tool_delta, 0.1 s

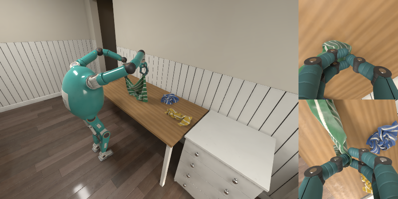R -30 492 1340, 16 97 16, 90 -21 37, 0, tips 0 -6 144, 12 7 145, -12 7 146. L -283 644 1613, 7 100 5, 8 -6 99, 0, tips 0 4 143, 12 -8 145, -12 -4 144. Base. Camera 1666, 2 52 85, 100 -5 0

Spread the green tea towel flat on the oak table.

R506507493499500500500t500509496i500493498m500492497 L506515476499499502501t500493497i500508497m500503499 B500500500
